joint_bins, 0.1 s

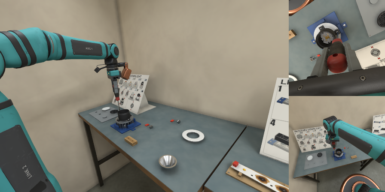R joints -35 -10 103 1 88 43, 458 286 222, -2 0 -100, 14 99 0, 31. Camera 176 -485 399, 51 81 -28, 83 -55 -11

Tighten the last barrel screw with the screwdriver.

128 128 128 129 128 170 50
